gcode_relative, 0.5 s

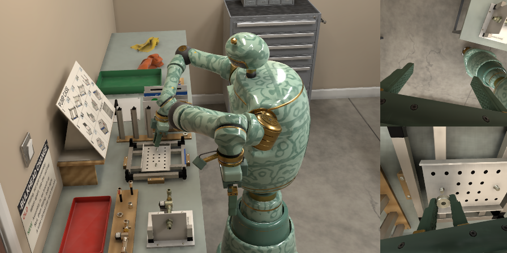R 459 -181 74, 27 5 -96, -20 98 0, 24. L 228 579 386, 0 0 -100, 0 -100 0, 110. Base. Camera 361 1513 1187, -3 -85 -52, -100 5 -3

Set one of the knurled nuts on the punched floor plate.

T1 G91 G1 X0.9 Y-1.5 Z-12.2 A0.5 B0.9 C0.6 S0.3
